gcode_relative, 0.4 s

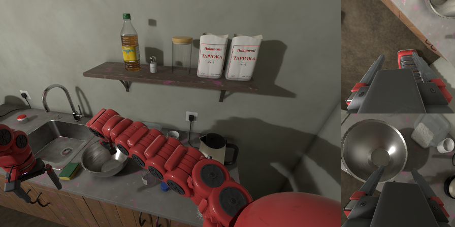R 788 -124 214, 37 -22 -90, -26 -96 12, 80. L 655 169 258, 0 0 -100, 0 -100 0, 80. Camera 162 -46 790, 71 -44 -55, -52 -85 0

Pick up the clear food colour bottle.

T1 G91 G1 X-8.7 Y6.2 Z-1.0 A-1.4 B-3.0 C-1.4 S80.0
T2 G91 G1 X0.4 Y-0.5 Z-0.1
